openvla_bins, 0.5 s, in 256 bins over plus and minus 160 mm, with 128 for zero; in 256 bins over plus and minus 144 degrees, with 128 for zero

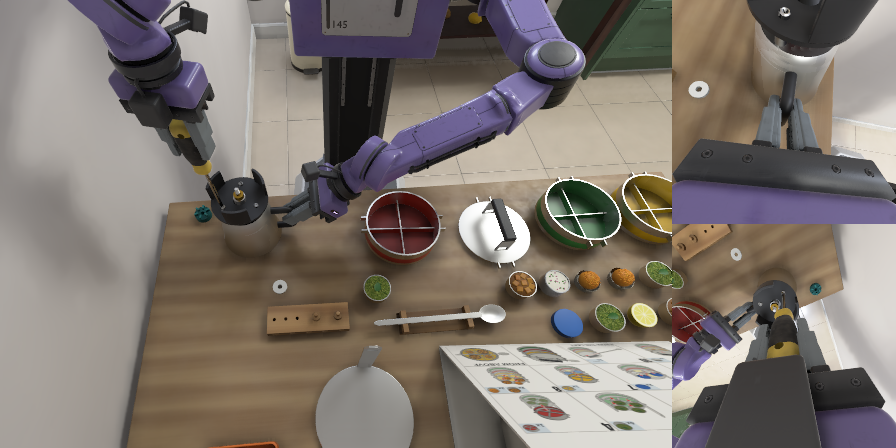R -203 -111 505, -1 50 87, -98 -15 8, 33. L -90 -20 716, -77 39 51, -11 -86 50, 14. Base. Camera 674, 1 -50 -87

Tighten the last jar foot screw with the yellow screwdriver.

127 128 128 128 100 78 63 128 128 128 128 128 128 0 128 128 128
